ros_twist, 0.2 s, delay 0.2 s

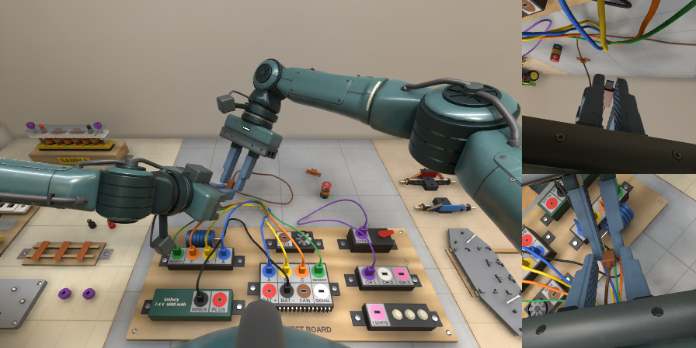R 476 57 937, -51 39 -77, 61 79 -1, 25. L 458 71 924, 61 -47 -64, 61 79 0, 12. Base. Head 0 43. Camera 112 0 1297, 73 0 -68, 0 -100 0

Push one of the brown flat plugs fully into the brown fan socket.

right_twist: {linear: {x: 0.000, y: 0.000, z: 0.000}, angular: {x: 0.00, y: 0.00, z: 0.00}}
right_gripper: {position: 0.000}
left_twist: {linear: {x: 0.000, y: 0.000, z: 0.000}, angular: {x: 0.00, y: 0.00, z: 0.00}}
left_gripper: {position: 0.000}
cmd_vel: {linear: {x: 0.000, y: 0.000}, angular: {z: 0.00}}
head: {pan: 0.00, tilt: 0.00}
